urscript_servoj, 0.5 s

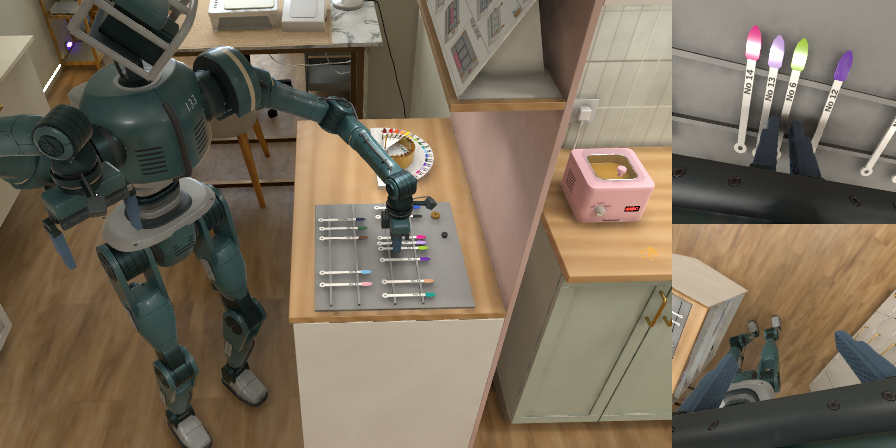R joints -15 132 41 99 -46 100 -146, 375 -300 506, 0 0 -100, 0 -100 0, 110. L joints 29 54 -39 84 59 -83 61, 447 404 31, 0 0 -100, 70 -71 -1, 13. Torso joints 490. Base. Camera 1137 -554 1191, -51 53 -68, 73 68 -1
servoj([-0.2698, 2.3043, 0.7143, 1.7203, -0.8113, 1.7398, -2.5569]) # right
rq_move(0) # right
servoj([0.5119, 0.9408, -0.6829, 1.4665, 1.0348, -1.4566, 1.0666]) # left
rq_move(225) # left
set_torso([0.490])
set_base([0.000, 0.000, 0.0000])

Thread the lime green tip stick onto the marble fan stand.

servoj([0.5097, 0.9355, -0.6850, 1.4569, 1.0306, -1.4496, 1.0631]) # left
set_base([0.000, 0.000, -0.0001])
